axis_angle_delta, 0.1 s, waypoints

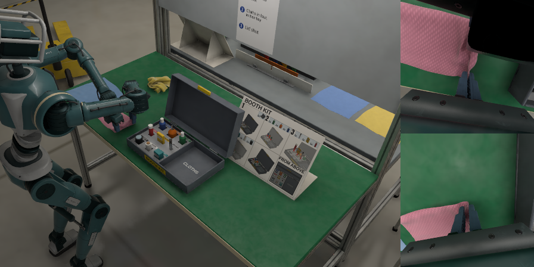R 469 -81 828, -5 4 -100, -3 -100 -3, 10. L 370 -79 827, 11 4 -99, -1 -100 -4, 3. Base. Camera -400 -1443 2094, 54 54 -65, 71 -70 1

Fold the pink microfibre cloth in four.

right position: -0.1 0.3 0.6; rotation: 0.99 0.06 0.16 0.6; gripper: 0.7
left position: 0.1 0.1 0.7; rotation: -0.37 -0.93 0.02 1.4; gripper: 0.3
base: 0.0 0.0 0.0
